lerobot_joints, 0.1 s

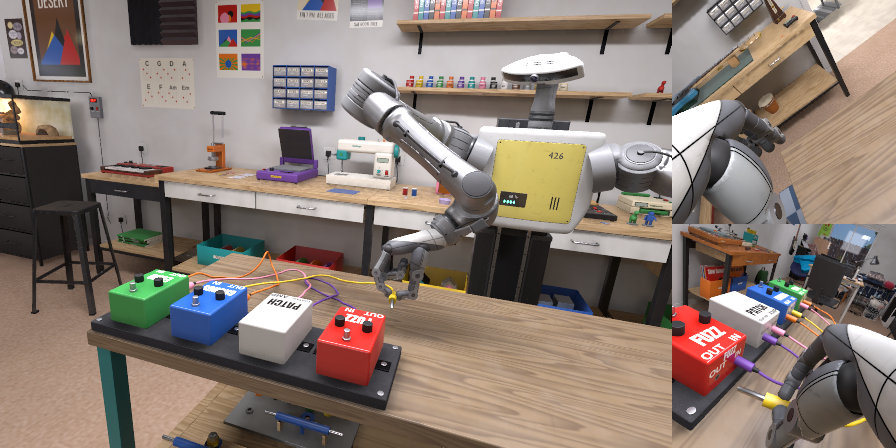R joints 101 52 -110 103 -114 93 -20, 626 -281 69, 34 -12 -93, 13 -98 17, 0, tips 18 40 123, 19 62 124, 7 48 68, -11 47 60. L joints 45 77 -8 128 75 -99 51, 559 378 286, 0 0 -100, -100 0 0, 104, tips 9 10 133, 25 -112 135, 6 -113 135, -11 -113 131. Torso joints 665. Base. Camera 1285 -189 382, -92 -30 -26, -32 95 5
{"right_j1.pos": 101.1, "right_j2.pos": 52.4, "right_j3.pos": -109.5, "right_j4.pos": 103.0, "right_j5.pos": -114.3, "right_j6.pos": 93.3, "right_j7.pos": -20.4, "right_grip.pos": 0, "right_thumb_x.pos": 17.8, "right_thumb_y.pos": 39.8, "right_thumb_z.pos": 122.8, "right_index_x.pos": 19.3, "right_index_y.pos": 61.5, "right_index_z.pos": 123.8, "right_middle_x.pos": 7.2, "right_middle_y.pos": 48.5, "right_middle_z.pos": 67.7, "right_ring_x.pos": -10.8, "right_ring_y.pos": 46.7, "right_ring_z.pos": 60.3, "left_j1.pos": 44.8, "left_j2.pos": 76.5, "left_j3.pos": -8.1, "left_j4.pos": 127.6, "left_j5.pos": 75.5, "left_j6.pos": -99.0, "left_j7.pos": 50.6, "left_grip.pos": 100, "left_thumb_x.pos": 8.8, "left_thumb_y.pos": 9.9, "left_thumb_z.pos": 133.1, "left_index_x.pos": 24.9, "left_index_y.pos": -112.5, "left_index_z.pos": 134.8, "left_middle_x.pos": 6.5, "left_middle_y.pos": -112.6, "left_middle_z.pos": 135.3, "left_ring_x.pos": -11.4, "left_ring_y.pos": -113.3, "left_ring_z.pos": 131.3, "t1.pos": 664.7, "forward.pos": 0.0, "left.pos": 0.0, "turn_left.pos": 0.0}

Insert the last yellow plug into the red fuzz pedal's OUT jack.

{"right_j1.pos": 98.9, "right_j2.pos": 49.4, "right_j3.pos": -109.6, "right_j4.pos": 95.7, "right_j5.pos": -111.9, "right_j6.pos": 96.1, "right_j7.pos": -18.3, "right_grip.pos": 0, "right_thumb_x.pos": 22.8, "right_thumb_y.pos": 70.8, "right_thumb_z.pos": 104.9, "right_index_x.pos": 25.3, "right_index_y.pos": 33.6, "right_index_z.pos": 104.0, "right_middle_x.pos": 7.2, "right_middle_y.pos": 48.5, "right_middle_z.pos": 67.6, "right_ring_x.pos": -10.8, "right_ring_y.pos": 46.7, "right_ring_z.pos": 60.3, "left_j1.pos": 44.8, "left_j2.pos": 76.5, "left_j3.pos": -8.1, "left_j4.pos": 127.6, "left_j5.pos": 75.5, "left_j6.pos": -99.0, "left_j7.pos": 50.6, "left_grip.pos": 100, "left_thumb_x.pos": 8.8, "left_thumb_y.pos": 9.9, "left_thumb_z.pos": 133.1, "left_index_x.pos": 24.9, "left_index_y.pos": -112.5, "left_index_z.pos": 134.8, "left_middle_x.pos": 6.5, "left_middle_y.pos": -112.6, "left_middle_z.pos": 135.3, "left_ring_x.pos": -11.4, "left_ring_y.pos": -113.3, "left_ring_z.pos": 131.3, "t1.pos": 664.6, "forward.pos": 0.0, "left.pos": 0.0, "turn_left.pos": 0.0}
